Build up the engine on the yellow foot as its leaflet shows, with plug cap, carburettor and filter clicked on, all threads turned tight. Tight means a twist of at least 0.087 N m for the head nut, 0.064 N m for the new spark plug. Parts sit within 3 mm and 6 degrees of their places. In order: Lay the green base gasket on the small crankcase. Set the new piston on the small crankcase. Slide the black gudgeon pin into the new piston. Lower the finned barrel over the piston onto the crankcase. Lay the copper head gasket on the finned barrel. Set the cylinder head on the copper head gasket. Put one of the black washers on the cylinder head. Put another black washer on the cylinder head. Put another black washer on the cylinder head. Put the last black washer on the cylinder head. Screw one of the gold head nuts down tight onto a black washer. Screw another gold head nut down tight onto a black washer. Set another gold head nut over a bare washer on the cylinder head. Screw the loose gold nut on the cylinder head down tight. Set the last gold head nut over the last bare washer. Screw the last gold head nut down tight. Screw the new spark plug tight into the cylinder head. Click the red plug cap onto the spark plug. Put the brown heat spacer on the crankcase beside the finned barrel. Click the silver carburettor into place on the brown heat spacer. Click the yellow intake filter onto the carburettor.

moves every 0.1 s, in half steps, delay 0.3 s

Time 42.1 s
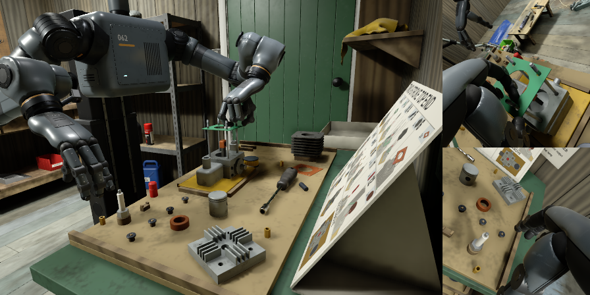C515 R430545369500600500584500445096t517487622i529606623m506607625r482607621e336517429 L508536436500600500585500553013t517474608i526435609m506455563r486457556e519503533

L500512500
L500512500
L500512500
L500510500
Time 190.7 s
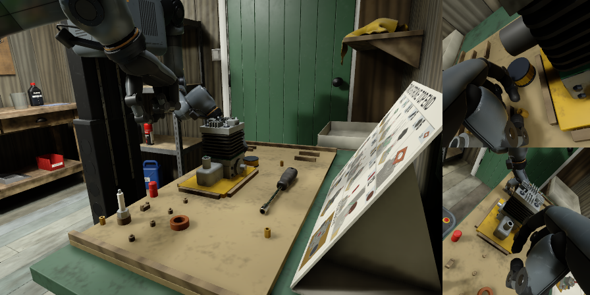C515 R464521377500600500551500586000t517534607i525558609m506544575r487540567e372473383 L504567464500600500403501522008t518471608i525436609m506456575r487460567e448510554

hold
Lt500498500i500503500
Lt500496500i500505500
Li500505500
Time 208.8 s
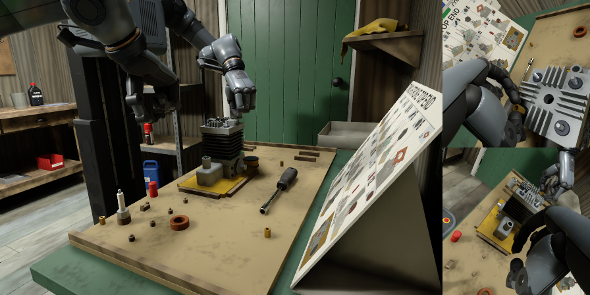C515 R464520377500600500551500586000t517534607i525558609m506544575r487540567e372473383 L508530436499600500446499584001t517466607i525441608m506456568r487459560e498495546

L496500498502442496500t502495497i500503497m500500497r500500498
L499500497503536499500t502491496i500505496r500500497e523488526
L503500499503598499500t502493497m500500497r500500497
L504500500500618500500m500500497r500500497e573452586
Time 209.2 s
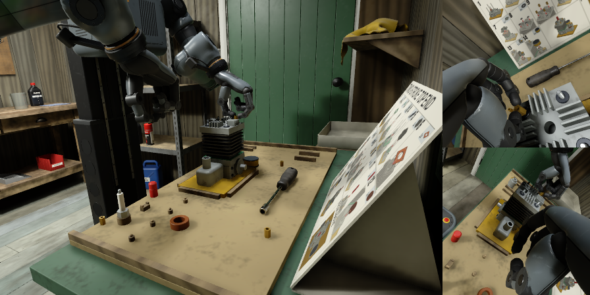C515 R464520377500600500551500586000t517534607i525558609m506544575r487540567e372473383 L508530437499600498403499523000t517466608i525444609m506456575r487460567e487503532

L505500498500620500500t502493497m500500497r500500497
L502500496500620500500m500500497r500500497
L500500496499616502500m500500497r500500497
L500500496499612502500
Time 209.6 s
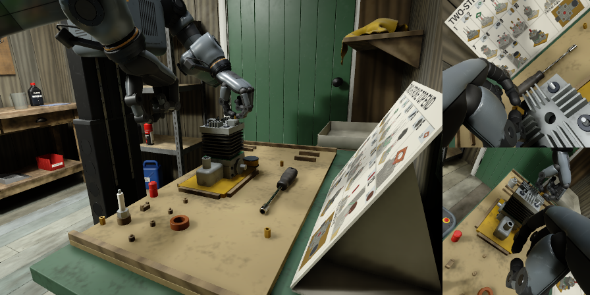C515 R464520377500600500551500586000t517534607i525558609m506544575r487540567e372473383 L508530437500600500434500576000t518464607i525443608m506456570r487460562e500494546

L502498496497590501500m500500497r500499497
L501498498497546501500
L501498498499514502500
Lt501495498i500505498m500499498r500499499
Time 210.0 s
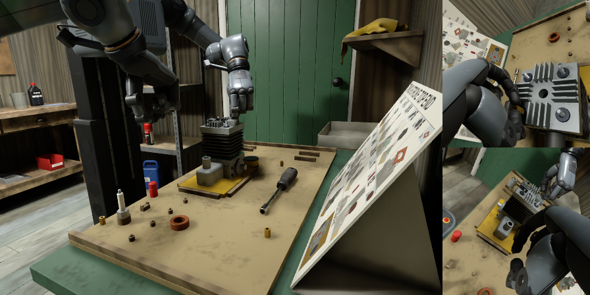C515 R464520377500600500551500586000t517534607i525558609m506544575r487540567e372473383 L507530436501600501503499600000t517464607i525443608m506456567r487460559e511481550

Lt500497499i500503499
L501500498500518500500t500498499i500502499m500499500r500499500
L499502497502560501500m500500501r500500501
L499502497503592499500t500497499
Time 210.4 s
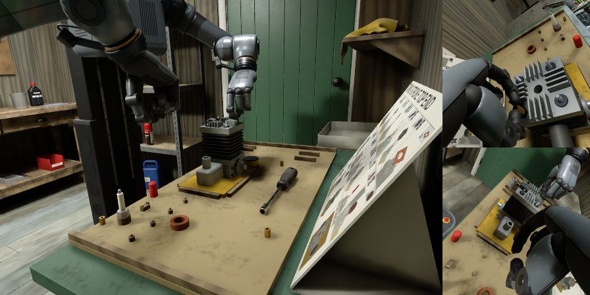C515 R464520377500600500551500586000t517534607i525558609m506544575r487540567e372473383 L507530436500600499524500597000t517464607i525443608m506456564r487458557e515477548

L497502497502610501500i500504498
L497500497501618503500t501496499m500500499
L496500498499620502500t501495499i500505498r500499499
L494500499500620500500t501496499i500504499
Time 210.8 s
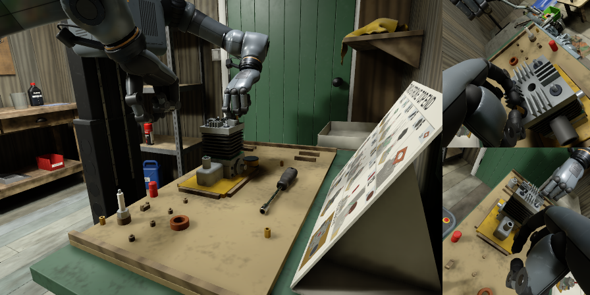C515 R464520377500600500551500586000t517534607i525558609m506544575r487540567e372473383 L507530436501600500558499581000t517464607i525443608m506455565r487458557e519471542

L494500499502622501500t500499500i500501500m500500501r500501500
L496500500502600501500t500501500i500499500r500501501
L497500501502514501500t500502500i500498500
L500500500503428499500i500499499e516510560
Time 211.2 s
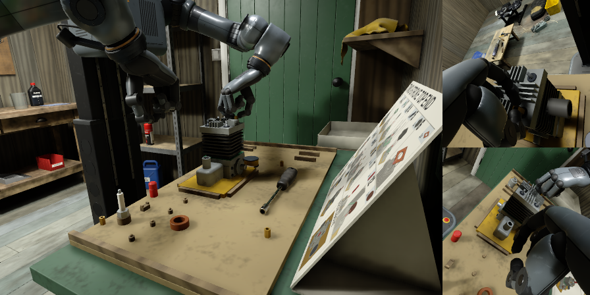C515 R464520377500600500551500586000t517534607i525558609m506544575r487540567e372473383 L507530435501600499600499508000t517464607i525443608m506455564r486457557e519467520

L505500504503388499500
L506498505500380500500
L505500504500378500500
L504500502498380499500
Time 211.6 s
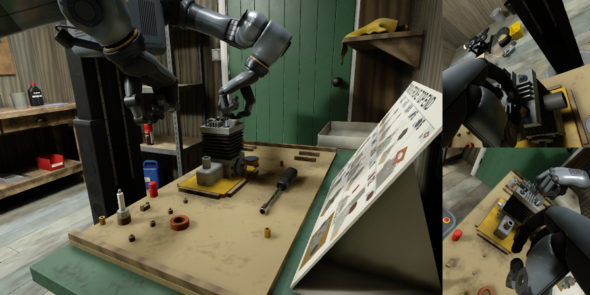C515 R464521376500600500551500586000t517534607i525558609m506544575r487540567e372473383 L506530434501600500600499492001t517466607i525441608m506455565r487458558e518466515

L502500501497390501500
L499500502497398501500
L500500504497398501500
L498500504498396499500t500501500i500500501m500501505r500501504
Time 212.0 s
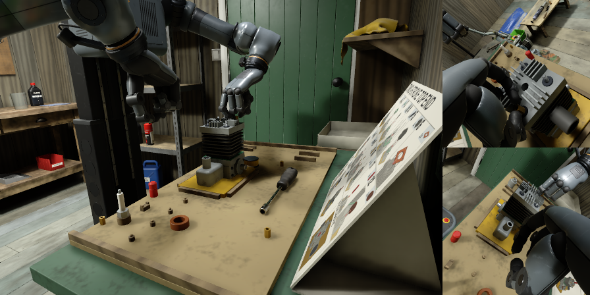C515 R464520377500600500551500586000t517534607i525558609m506544575r487540567e372473383 L508530435501600501561498579001t517466607i525441608m506455565r487458558e519471542

L498500504498392499500
L497500503499386497500
L497502503499382497500t500495500i499504500m500500506r500501506
L497502503499378497500t500495501i499505500
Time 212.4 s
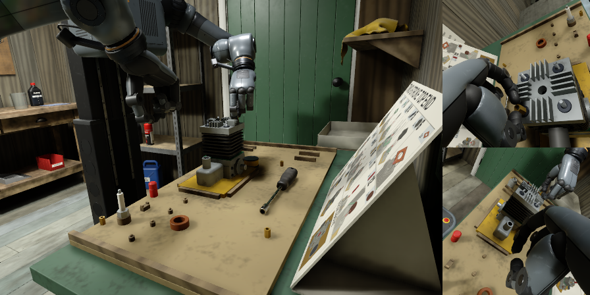C515 R464520377500600500551500586000t517534607i525558609m506544575r487540567e372473383 L508530436499600501500499600001t517466607i525441608m506456566r487458559e514478550

L498502504501378498500t500501501i499505500
L498502504501380498500t501499499i500502499e429546401
L497502503503424497500t502495497i500504497m500500497r500500498
L498502499503516497500t502491496i499505496r500500497
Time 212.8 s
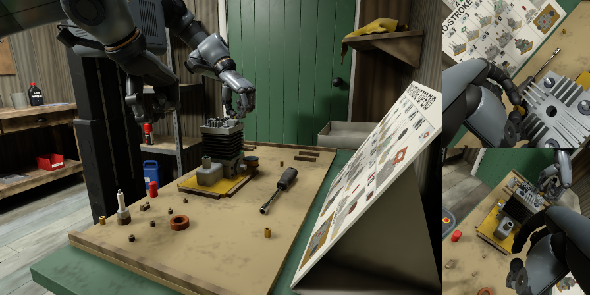C515 R464520377500600500551500586000t517534607i525558609m506544575r487540567e372473383 L508530437499600499424500565000t516465608i525443609m506457574r487460566e498496543

L503502499501588498500m500500497r500500497e555468572
L504500500500616500500i499507496m500500497r500500497
L504500500500620500500m500500497r500500497
L503500497500620500500m500500497r500500497e571424561
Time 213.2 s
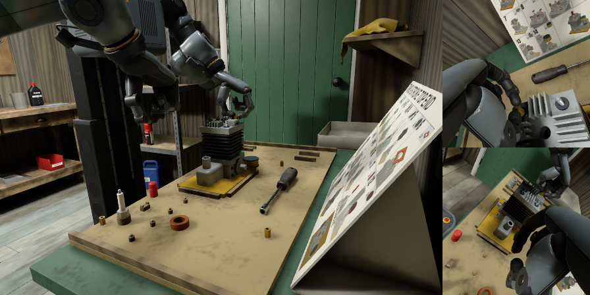C515 R464521376500600500551500586000t517534607i525558609m506544575r487540567e372473383 L507530436499600500404500527000t516465607i525443609m506456572r487460565e490501533

L502500496499618502500
L502500496499614502500m500500497r500500497
L502500496499610502500
L502500496499604502500m500500497r500499498
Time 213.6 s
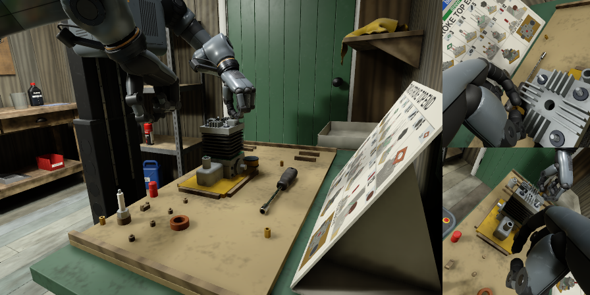C515 R464520377500600500551500586000t517534607i525558609m506544575r487540567e372473383 L507530436500600501458500591000t517464607i525444609m506456569r487460561e505489548

L502502496499600502500
L500500496500604500500
L499500497500612500500m500499499r500499499
L497500497501616503500
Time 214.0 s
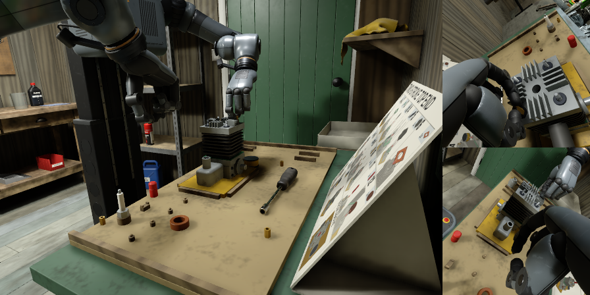C515 R464520377500600500551500586000t517534607i525558609m506544575r487540567e372473383 L507530436501600500538499593000t517464607i525444609m506456565r487460558e519470546

L496500498501620503500t501494498r500499499
L495500498502622501500t501497499i500503498
L494500499502618501500t500501500i500499500m500501500r500501501
L496500498502550501500
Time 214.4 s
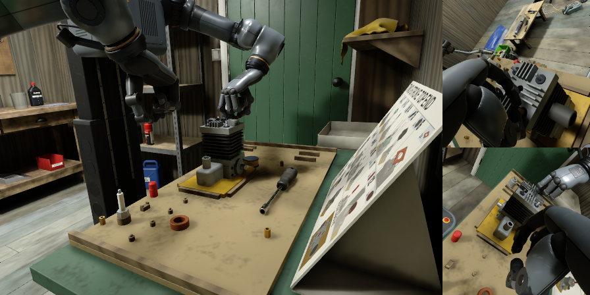C515 R464520377500600500551500586000t517534607i525558609m506544575r487540567e372473383 L507530435501600500593499538000t517464607i525443609m506455564r487458557e521466528

L498498499501456498500t499502500i500498500
L505500504501398498500t500502500e524512592
L506500505500382500500i500498500
L506500505499382502500
